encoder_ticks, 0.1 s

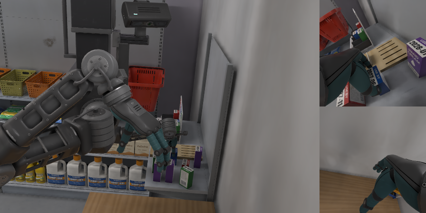R joints 94 136 -36 134 110 -99 32, 174 -491 564, 1 0 -100, 87 -49 1, 96, tips 15 -12 123, 21 106 124, 4 106 125, -13 107 122. L joints -16 11 -2 124 -27 -99 87, 371 367 75, 13 -1 -99, -9 -100 0, 32, tips 15 -14 124, 15 -77 125, 6 -43 70, -10 -40 62. Torso joints 475. Base. Camera 152 -1132 953, 8 92 -38, 100 -6 7
3115,3596,1636,3568,3297,922,2410,96,15,-12,123,21,106,124,4,106,125,-13,107,122,1861,2176,2025,3461,1737,919,3033,32,15,-14,124,15,-77,125,6,-43,70,-10,-40,62,475,0,0,2048

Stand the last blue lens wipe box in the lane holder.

3115,3596,1635,3569,3297,922,2411,96,15,-12,123,21,106,124,4,106,125,-13,107,122,1873,2185,2034,3494,1746,881,3010,17,16,-26,123,17,-65,124,6,-43,68,-10,-40,60,475,0,0,2048
